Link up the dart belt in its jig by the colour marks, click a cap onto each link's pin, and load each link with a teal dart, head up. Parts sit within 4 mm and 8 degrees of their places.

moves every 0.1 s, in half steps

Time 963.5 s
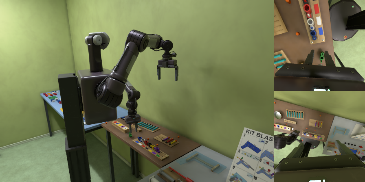C514 R548565561500600500582500442110e500500497 L484668592500600499405500468035e453562648

L460500551500508500500e408514525
L479512527500504500500
L493522507
L499520499
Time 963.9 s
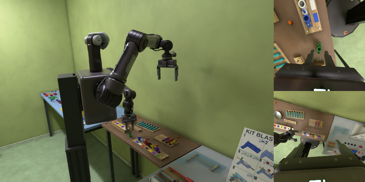C514 R548565561500600500582500442110e500500497 L478671599500600499404500472035e441565651

L500514497
L499506499
L499502499
hold
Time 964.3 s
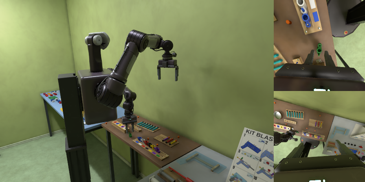C514 R548565561500600500582500442110e500500497 L479673599500600499404500472035e441566651

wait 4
L500498497
hold
L500498497
hold
hold
